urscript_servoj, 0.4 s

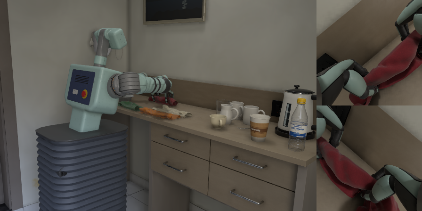R joints 98 13 -66 47 67 -70 83, 712 76 855, 7 15 -99, 100 0 7, 1, tips 12 25 105, 19 38 104, 3 39 106. L joints 84 57 -66 77 79 -59 66, 713 209 855, 7 -16 -99, -100 0 -7, 6, tips 12 -23 104, 17 -42 105, 3 -41 105. Torso joints 151. Base. Camera -809 -1398 1259, 68 71 -20, 72 -69 2
servoj([1.7017, 0.2279, -1.1560, 0.8143, 1.1687, -1.2285, 1.4522]) # right
rq_move(251) # right
set_thumb([0.012, 0.025, 0.105]) # right
set_index([0.019, 0.038, 0.104]) # right
set_middle([0.003, 0.039, 0.106]) # right
servoj([1.4717, 0.9884, -1.1538, 1.3475, 1.3711, -1.0360, 1.1437]) # left
rq_move(236) # left
set_thumb([0.012, -0.023, 0.104]) # left
set_index([0.017, -0.042, 0.105]) # left
set_middle([0.003, -0.041, 0.105]) # left
set_torso([0.151])
set_base([0.000, 0.000, 0.0000])

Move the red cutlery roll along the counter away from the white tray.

servoj([1.7335, 0.2562, -1.1738, 0.8504, 1.2163, -1.2575, 1.4739]) # right
rq_move(255) # right
set_thumb([0.013, 0.036, 0.102]) # right
set_index([0.017, 0.033, 0.102]) # right
set_middle([0.004, 0.035, 0.104]) # right
servoj([1.4959, 1.0049, -1.1460, 1.3684, 1.4003, -1.0723, 1.1543]) # left
rq_move(254) # left
set_thumb([0.014, -0.041, 0.100]) # left
set_index([0.017, -0.031, 0.101]) # left
set_middle([0.004, -0.036, 0.103]) # left
set_base([0.000, 0.000, -0.0001])
